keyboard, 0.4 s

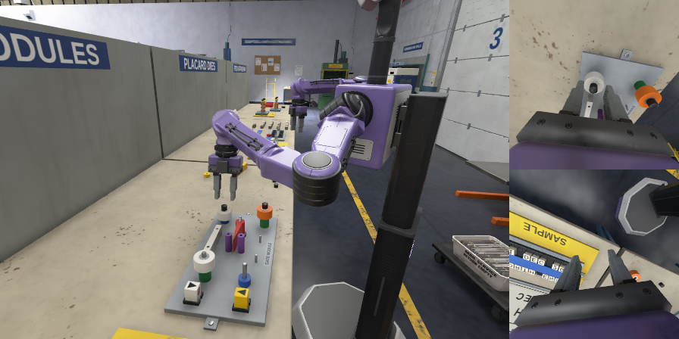R 225 274 1351, 0 100 0, 46 0 -89, 50. L -84 350 710, -3 99 -15, 99 1 -14, 38. Base. Camera 1307, 1 35 94, 100 -2 0

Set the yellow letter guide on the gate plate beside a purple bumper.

L> d5 r7 w89 i1 e3
